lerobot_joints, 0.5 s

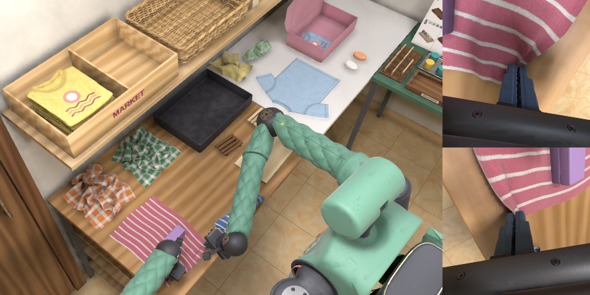R joints 76 13 -111 128 32 -96 27, 500 124 835, 57 4 -82, 82 5 57, 2. L joints 90 65 -120 132 68 -68 -11, 516 303 813, 0 0 -100, -99 -14 0, 2. Torso joints 700. Base. Camera -25 700 2474, 39 -46 -80, -73 -68 4
{"right_j1.pos": 76.0, "right_j2.pos": 12.9, "right_j3.pos": -110.7, "right_j4.pos": 127.8, "right_j5.pos": 32.4, "right_j6.pos": -96.4, "right_j7.pos": 26.8, "right_grip.pos": 1, "left_j1.pos": 89.5, "left_j2.pos": 65.2, "left_j3.pos": -120.2, "left_j4.pos": 131.6, "left_j5.pos": 68.1, "left_j6.pos": -67.8, "left_j7.pos": -11.2, "left_grip.pos": 2, "t1.pos": 699.8, "forward.pos": 0.0, "left.pos": 0.0, "turn_left.pos": 0.0}

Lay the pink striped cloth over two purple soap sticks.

{"right_j1.pos": 77.2, "right_j2.pos": 15.4, "right_j3.pos": -105.6, "right_j4.pos": 126.5, "right_j5.pos": 42.7, "right_j6.pos": -92.3, "right_j7.pos": 21.6, "right_grip.pos": 0, "left_j1.pos": 91.5, "left_j2.pos": 65.1, "left_j3.pos": -119.0, "left_j4.pos": 131.4, "left_j5.pos": 72.6, "left_j6.pos": -69.9, "left_j7.pos": -15.6, "left_grip.pos": 2, "t1.pos": 699.7, "forward.pos": 0.0, "left.pos": 0.0, "turn_left.pos": 0.0}
